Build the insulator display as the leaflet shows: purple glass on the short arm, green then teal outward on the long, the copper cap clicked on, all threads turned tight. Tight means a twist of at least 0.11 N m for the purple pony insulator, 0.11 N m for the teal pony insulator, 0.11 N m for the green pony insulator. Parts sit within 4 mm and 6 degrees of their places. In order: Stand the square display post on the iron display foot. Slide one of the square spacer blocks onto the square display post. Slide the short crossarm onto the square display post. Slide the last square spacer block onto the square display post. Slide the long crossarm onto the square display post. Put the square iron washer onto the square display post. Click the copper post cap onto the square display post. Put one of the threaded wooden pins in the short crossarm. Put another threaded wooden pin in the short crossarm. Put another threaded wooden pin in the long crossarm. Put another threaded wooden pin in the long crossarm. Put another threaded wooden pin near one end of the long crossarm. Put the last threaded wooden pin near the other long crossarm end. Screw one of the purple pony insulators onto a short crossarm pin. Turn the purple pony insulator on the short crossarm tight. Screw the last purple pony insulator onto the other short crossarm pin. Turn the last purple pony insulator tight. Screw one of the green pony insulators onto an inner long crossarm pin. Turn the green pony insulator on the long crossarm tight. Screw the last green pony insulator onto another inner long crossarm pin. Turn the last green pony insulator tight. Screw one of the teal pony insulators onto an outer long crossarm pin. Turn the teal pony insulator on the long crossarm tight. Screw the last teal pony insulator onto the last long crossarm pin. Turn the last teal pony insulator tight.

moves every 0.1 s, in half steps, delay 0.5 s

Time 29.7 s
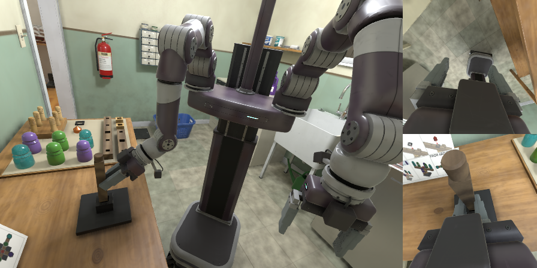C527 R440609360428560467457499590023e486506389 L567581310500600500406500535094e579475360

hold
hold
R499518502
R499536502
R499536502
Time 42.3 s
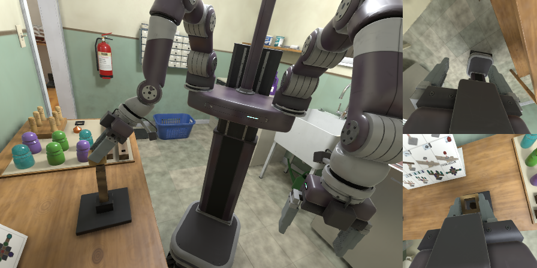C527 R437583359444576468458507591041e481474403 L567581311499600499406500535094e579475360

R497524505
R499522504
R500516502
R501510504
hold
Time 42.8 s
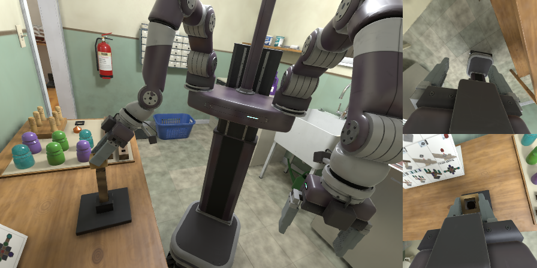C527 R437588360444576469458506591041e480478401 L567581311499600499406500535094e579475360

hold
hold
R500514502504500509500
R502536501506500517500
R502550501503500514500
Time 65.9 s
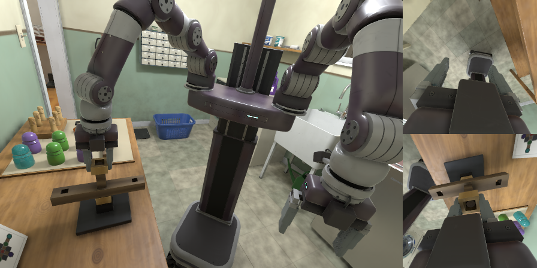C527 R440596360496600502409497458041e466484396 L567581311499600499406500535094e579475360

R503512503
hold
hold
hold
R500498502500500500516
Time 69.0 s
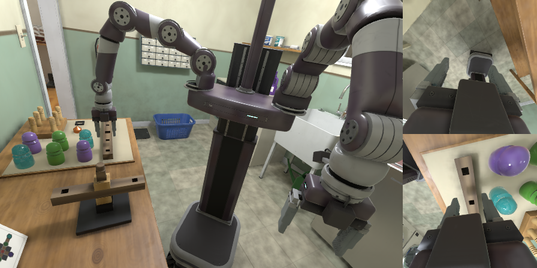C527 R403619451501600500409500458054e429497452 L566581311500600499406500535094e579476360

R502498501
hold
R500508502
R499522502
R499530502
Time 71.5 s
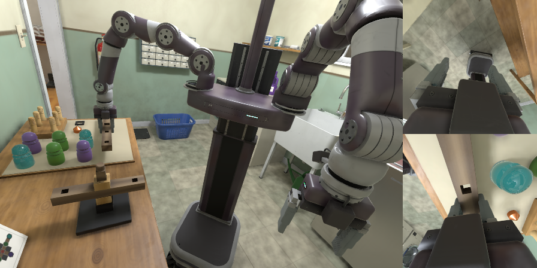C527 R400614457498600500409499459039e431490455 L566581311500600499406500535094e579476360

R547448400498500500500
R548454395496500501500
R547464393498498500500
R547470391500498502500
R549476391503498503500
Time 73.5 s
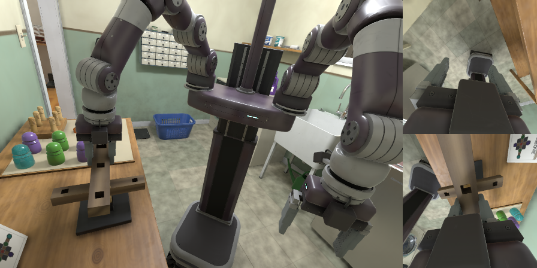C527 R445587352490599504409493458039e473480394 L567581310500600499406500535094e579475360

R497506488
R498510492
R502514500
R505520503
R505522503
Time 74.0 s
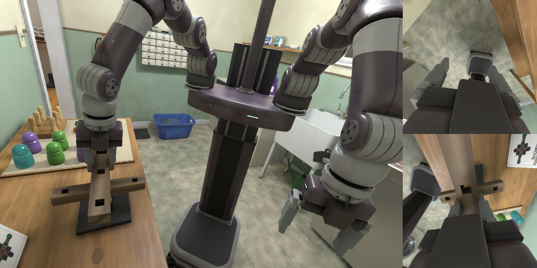C527 R445587351491600503409493458039e473481394 L567581311500600499406500535094e579475360

R502520501
R502514501
R502506501
R500500502
hold
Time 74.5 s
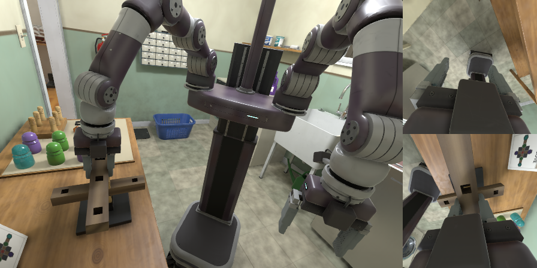C527 R445593350491600503409493458039e473485392 L567581311500600499406500535094e579475360

hold
R500512502498500490500
R499530502493500481500
R495530503495500487500
R495520503
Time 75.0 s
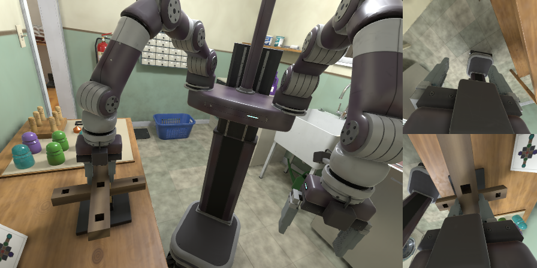C527 R445596350491600503409493458039e472487391 L567581311500600499406500535094e579475360

R501510506
R503500503
hold
hold
R500500502500500500515
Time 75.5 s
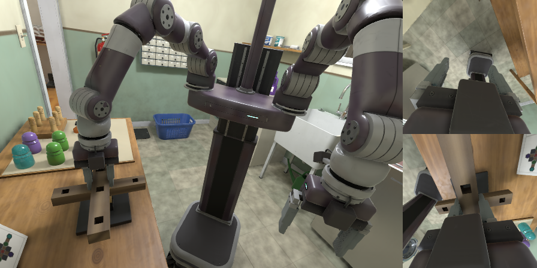C527 R445601350500600500409500458039e468493391 L566581311500600499406500535094e579475360

hold
hold
hold
R500492502
R500468502
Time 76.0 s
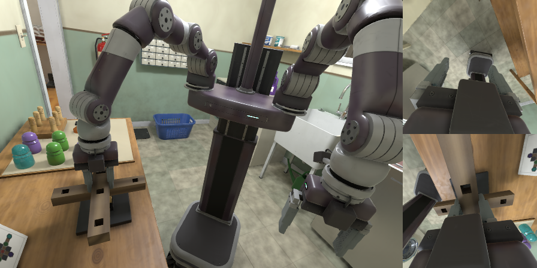C527 R445602350500600500409500458045e468493390 L567581311499600499406500535094e579475360

R503440503
R501426506
R498428517
R486450557500502500500
R471474600502504500500
R464490620502506500500
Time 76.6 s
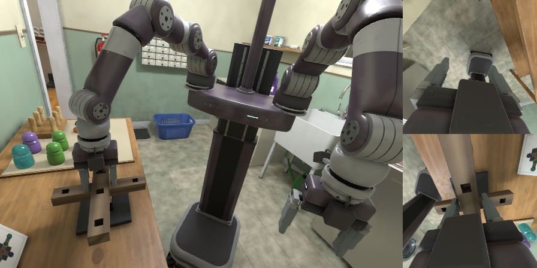C527 R445596350499600500409499458054e469488392 L567581310500600500406500535094e579475360

R466496626500506500500
R468500626500506500500
R467502624502506500500
R465506624502506501500
R467508622502506501500
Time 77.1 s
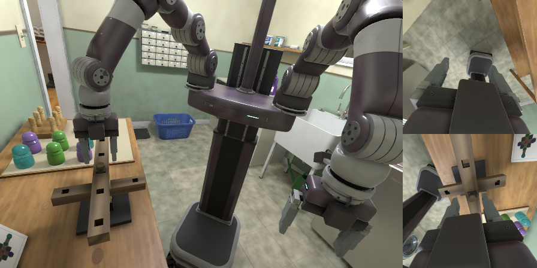C527 R439585368499600500408499461054e466473404 L567581311499600500406500535094e579475360

R467508622502506500500
R467510624502506500503e460496562 Le500504498
R467512624502504501500
R467516624502504501500
R467518624504506501500
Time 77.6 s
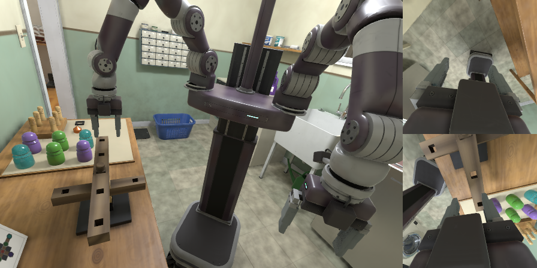C527 R430586399499600499406499465054e457467422 L567581311499600500406500535094e579476360

R467518624504506501500
R467520624502506501500
R469522621502506501500
R469524621502506501503
R469528621502506501500
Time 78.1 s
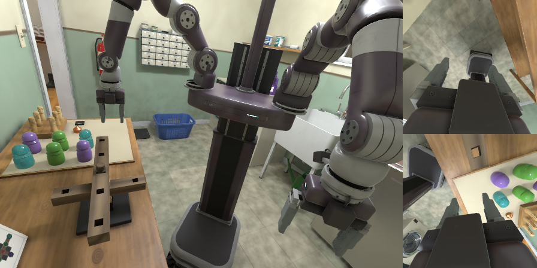C527 R421589432500600499405500470057e447468442 L566581311500600500406500535094e579476360

R469534621502506501500
R470538617502506501500
R471544615
R471552613502504501500
R474566603502506501500
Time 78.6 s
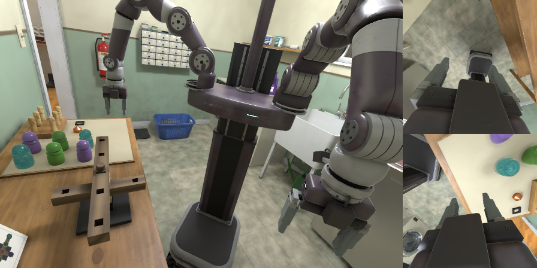C527 R410597468500600499403500476060e440476464 L566581311500600500406500535094e579476360

R479574588502506501500
R486572559
R493560531503502503500
R499536513
hold
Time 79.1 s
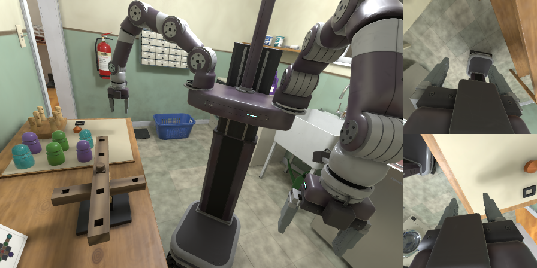C527 R402609495500600499402500480060e435494484 L566581311500600499406500535094e579476360

hold
R502500501500500500500
R502500501
hold
hold
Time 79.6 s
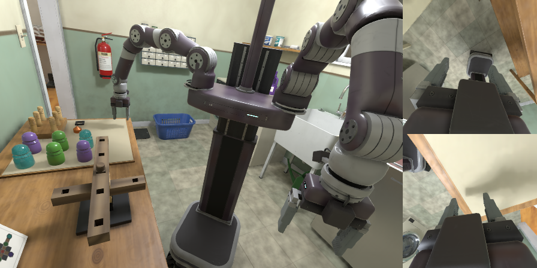C527 R399624506500600500402500483060e434508489 L566581311500600499406500535094e579476360

B498493505
B494482512
B489470520
B486460527
B484451534
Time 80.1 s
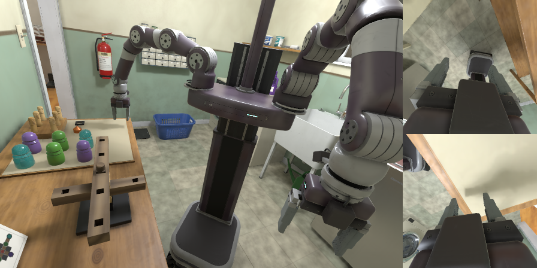C527 R399624506500600500402500483060e434508489 L566581311500600499406500535094e579476360

B482446537
B481443538
B482443539
B483447536
B485454531
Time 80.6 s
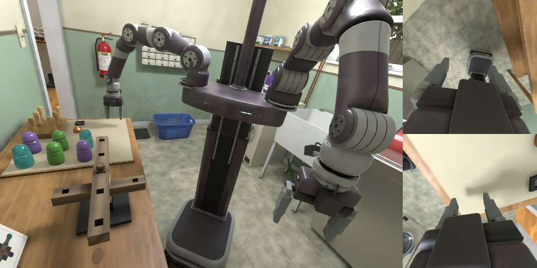C527 R380624505500600500403500474060e416508491 L564580324499600499404500527094e572476374

B488462526
B491474519
B495486510
hold
hold
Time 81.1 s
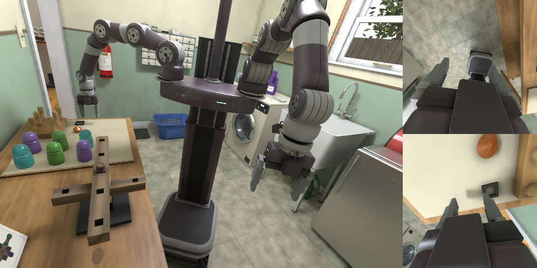C527 R351624499500600500407500462060e387508490 L557580344500600499401500514094e557476396

hold
hold
hold
hold
hold
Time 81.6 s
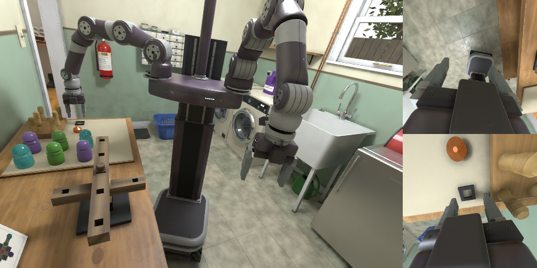C527 R342624495500600500409500458060e380508488 L555581351500600499400500509094e554476401

hold
hold
hold
R503490503
R505488505
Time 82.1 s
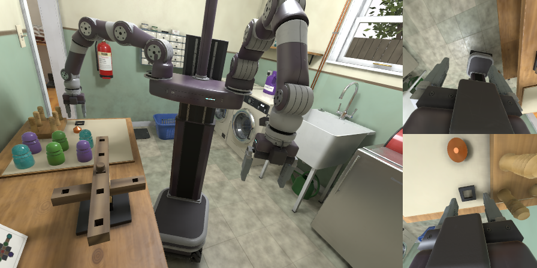C527 R341624496500600500409500458060e379508488 L554580351500600499400500510094e553476401

R510514506
R510540506
R505530503
R500508502
hold
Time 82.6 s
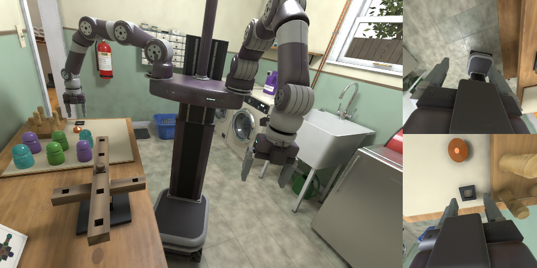C527 R342623496500600500409500458060e380507489 L554581350500600499400500510094e553476401

hold
R502510501500502500500
R502524501
R500528502
R500522502
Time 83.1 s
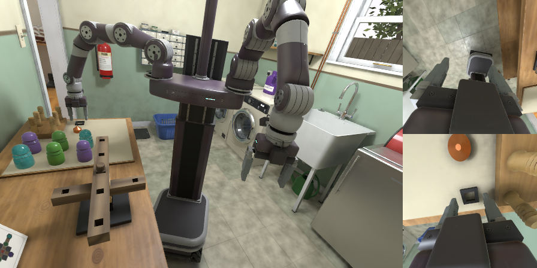C527 R343629497500600500409500458060e379512489 L554581350500600499400500510094e553476401

R502512501
hold
hold
hold
R502498500500500500460
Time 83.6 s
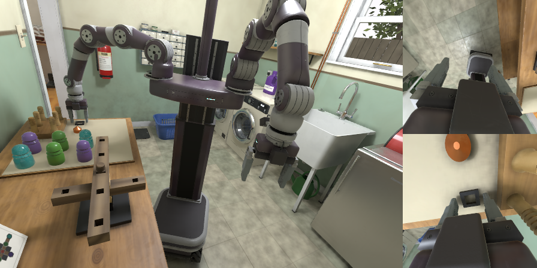C527 R343634497500600500409500458060e379518489 L554581351500600499400500510094e553476401

R502498500500500500460
R502498501500500500460
R502498501500500500490
R502494500500500500490
R506470490500500500490
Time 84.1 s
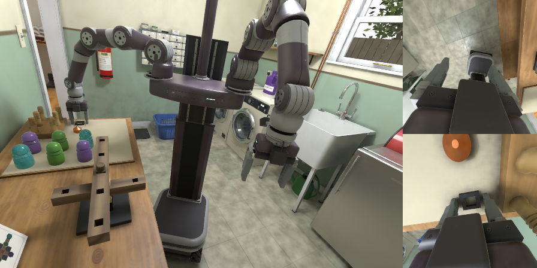C527 R343635497500600500409500458046e379518489 L554581350500600499400500510094e553476401

R511444477
R524434447500500498500
R539436418
R546444404499500496500
R550450397
R552456396497500495500
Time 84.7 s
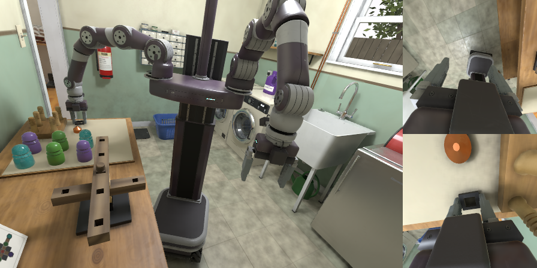C527 R344629494500600501409500458043e379511487 L554581351500600499400500510094e553476401

R555458398
R559460399499500496500
R561460398
R563462398501500498500
R565464399
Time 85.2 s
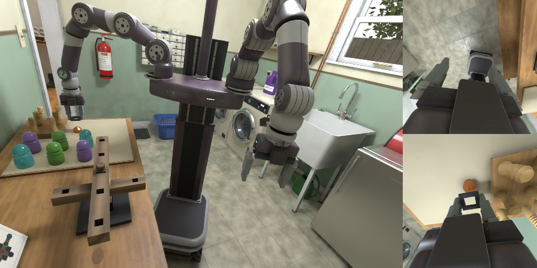C527 R356614468502600500409502458043e383493470 L554581350500600499400500510094e553476401

R568466400499500496500
R570466400497500495500
R570468402495500495500
R573468403492500494500
R577468404
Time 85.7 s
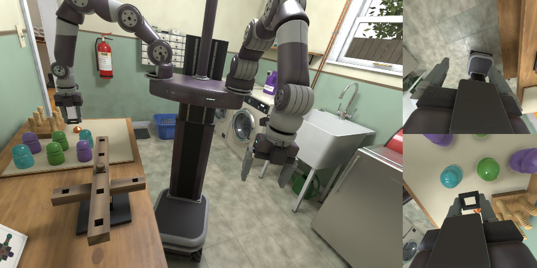C527 R372604440503600502409503459043e394482448 L554581350500600499400500510094e553476401

R577470404495500495500
R579470406495500495500
R582472407497498495500
R583474411
R585474411497500495500
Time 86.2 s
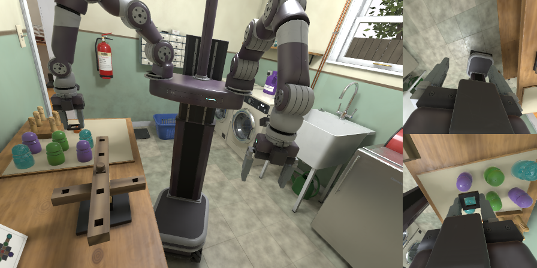C527 R392596413506600499409505459043e409475432 L554581350500600499400500510094e553476401

R587476412
R588480416499500494500
R589484418
R586488423497500497500
R569498439497500497500
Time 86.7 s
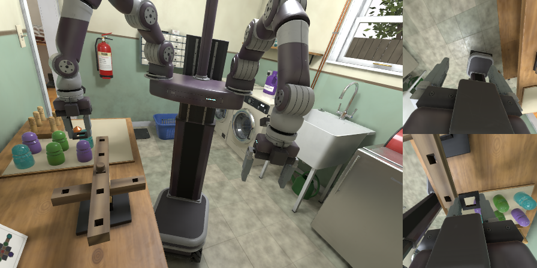C527 R414589388508600497409507458043e427472420 L554581350500600499400500510094e553476401

R549508459497500497500
R526506479
R509500496
hold
hold
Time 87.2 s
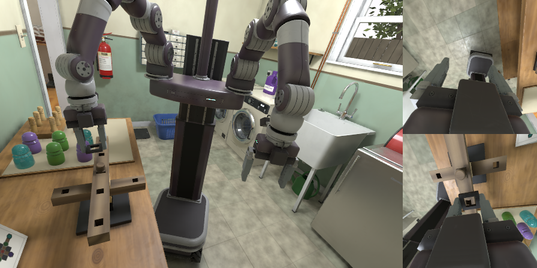C527 R437587367511599497410509458043e441475411 L555581350500600499400500510094e553476401

hold
hold
R499500486
R500504475
R500512484
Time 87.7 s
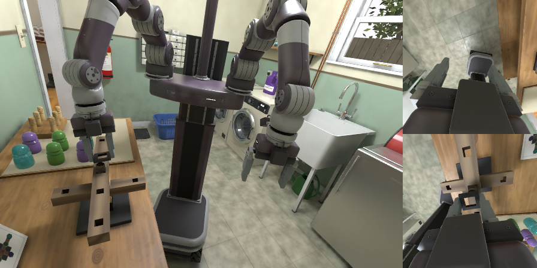C527 R440588364512599496410509458043e443477410 L555581350500600499400500510094e553475401

R499518496
R499522502
R497524505
R497518503
R499510502
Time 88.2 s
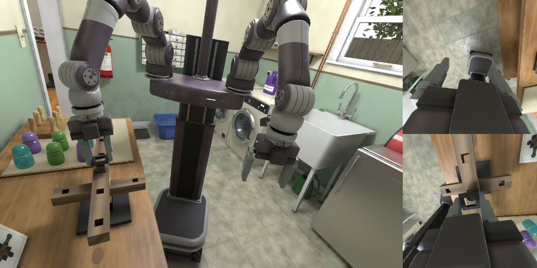C527 R440590360512599496410509458043e443480407 L555581350500600499400500510094e553476401

R500506502502500510500
R502502501504500516500
R502498501503500512500
R500498502
hold
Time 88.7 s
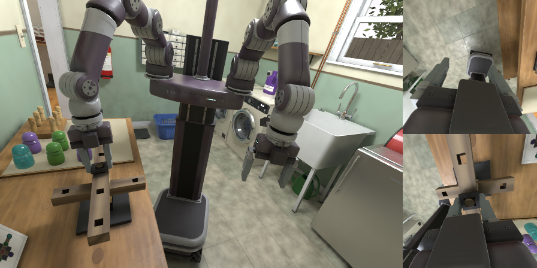C527 R439595360511599496410508458043e442484406 L555581350500600499400500510094e553475401

hold
hold
hold
R502500501503500505500
R502504501506500509500
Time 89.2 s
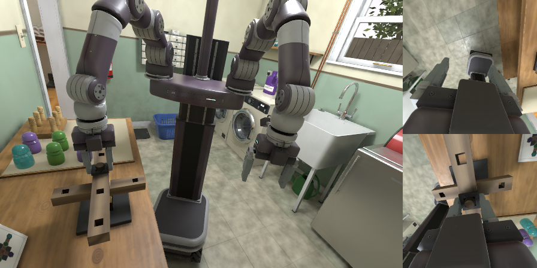C527 R440596360504600498409503458043e445484405 L555581350500600499400500510094e553475401

hold
R500500502500500502500
hold
hold
R499500502500500500515
hold
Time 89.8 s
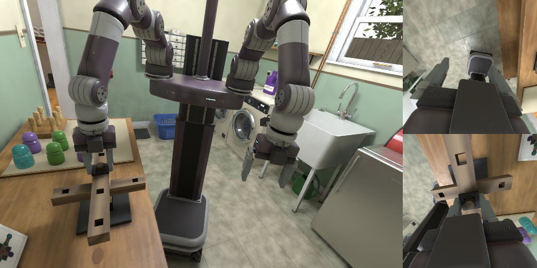C527 R440596360500600501409500458043e447485404 L555581350500600499400500510094e553475401

R500498502
hold
R500492502
R500468502
R494448508
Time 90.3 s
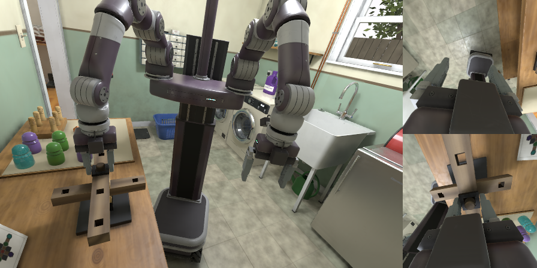C527 R440597360499600501409500458058e447485404 L555581350500600499400500510094e553476401

R461458533
R427478562
R412496576
R409506581
R410510586
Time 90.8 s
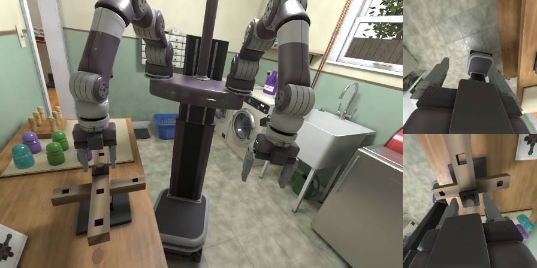C527 R438589361499600500409500458058e447481406 L555581350500600499400500510094e553475401

R413512588
R415514589
R420516590
R422518592
R423520596
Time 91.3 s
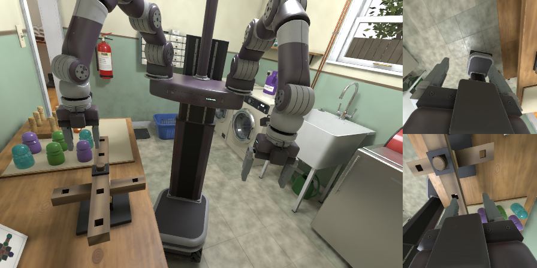C527 R417589380500600500409500458058e432474416 L554581350500600499400500510094e553476401

R425520597e435508543 Le500504498
R428522599
R432524600
R435526603500500502497
R439526602
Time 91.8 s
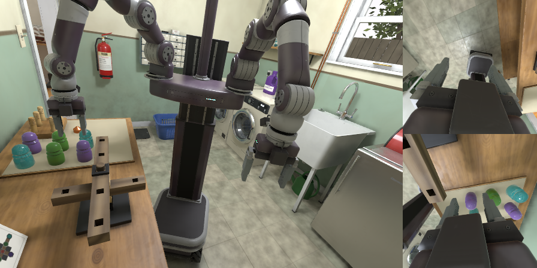C527 R394594404501600500409501458058e415474427 L554581350500600499400500510094e553476401

R441528603
R444532605
R446536606
R449538608
R452542605
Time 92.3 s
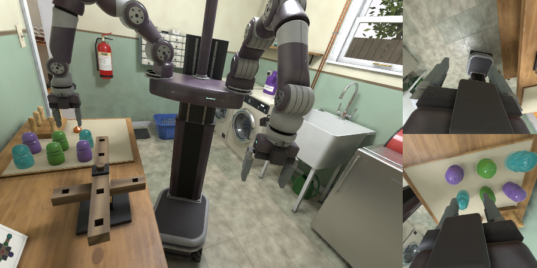C527 R373602434501600500409501458055e398479443 L554581350500600499400500510094e553476401

R457550601
R465556591
R475556566
R485548539
R494528518
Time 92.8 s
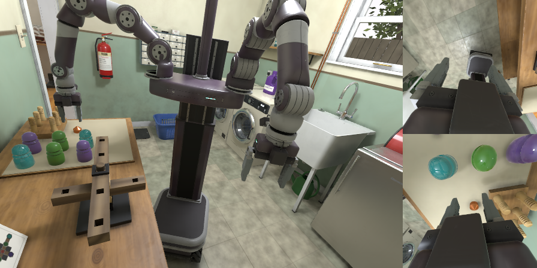C527 R360612459501600500409501458055e385489463 L554581350500600499400500510094e553476401

hold
hold
R502498501
R503502503
R500518502
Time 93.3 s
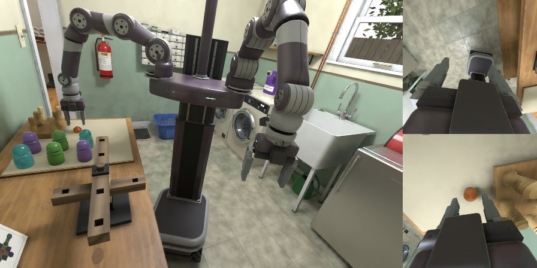C527 R353625474501600500409501458055e380503474 L554581350500600499400500510094e553476401

R500536500
R500540500500500502500
R502536501
R502520501
hold
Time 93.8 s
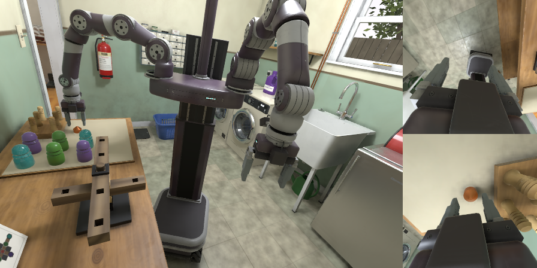C527 R353628474500600500409501458055e380505474 L554581350500600499400500510094e553476401

hold
hold
R502498501500500500460
R502498501500500500460
R500498502500500500460
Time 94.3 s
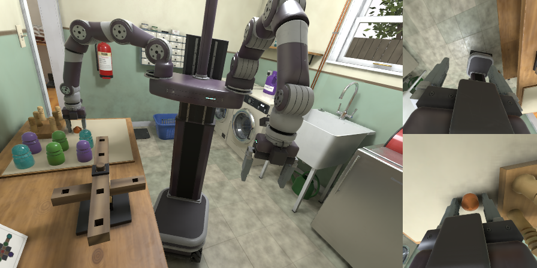C527 R353635474500600501409500458055e379512473 L554581350500600499400500510094e553476401

R500498502500500500490
R502492501500500500490
R505466495500500500490
R509436485
R520420458
